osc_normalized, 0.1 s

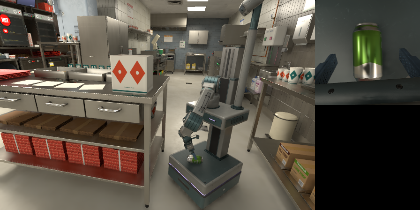R 130 -20 341, -39 26 -88, 56 83 -1, 108. Camera 1031 744 1171, -53 -78 -34, -83 55 2

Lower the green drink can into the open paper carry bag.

[-0.047, 0.035, -0.060, -0.029, -0.024, -0.014, -0.94]
